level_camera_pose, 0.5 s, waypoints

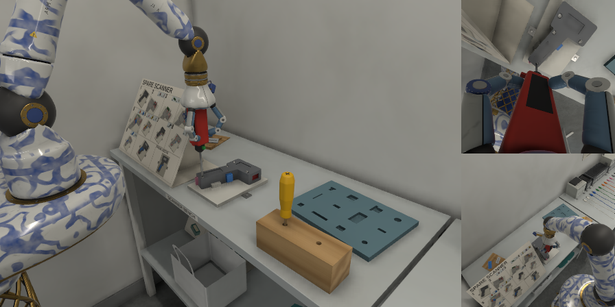R -100 325 834, -2 100 1, 63 2 -78, 44, tips 0 -32 135, 27 10 131, -22 19 133. Base. Camera 1303, -2 42 91, 100 5 0
R475581458498600501563502422044t500500500i500500500m500500500 B500500500

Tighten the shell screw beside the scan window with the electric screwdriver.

R476578459498600501572502430029t500523486i471488479m523479480
